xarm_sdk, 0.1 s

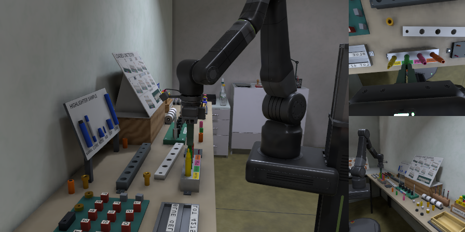R 333 279 140, 0 0 -100, 25 -97 0, 4. Base. Camera 54 1136 437, 35 -91 -23, -93 -36 0
arm.set_servo_cartesian([332.5, 279.1, 140.1, 179.9, -0.2, 14.3])
arm.set_gripper_position(32)
base.move(0.0, 0.0, 0.0)

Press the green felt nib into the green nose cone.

arm.set_servo_cartesian([332.5, 278.9, 140.4, 179.8, -0.2, 14.3])
arm.set_gripper_position(1)
base.move(-0.1, 0.2, 0.0)
